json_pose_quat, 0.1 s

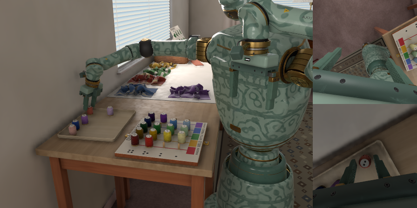R 606 -541 49, 14 -26 -95, -88 -48 0, 42. L 406 271 276, 0 0 -100, 0 -100 0, 110. Base. Camera 968 746 524, -47 -81 -35, -86 51 -3
{"right": {"position": [0.606, -0.541, 0.049], "rotation": [0.077, 0.851, -0.503, 0.130], "gripper": 0.042}, "left": {"position": [0.406, 0.271, 0.276], "rotation": [0.001, -1.000, -0.001, 0.001], "gripper": 0.110}, "base": [0.000, 0.000, 0.000]}

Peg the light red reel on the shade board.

{"right": {"position": [0.607, -0.539, 0.034], "rotation": [0.076, 0.851, -0.502, 0.131]}}
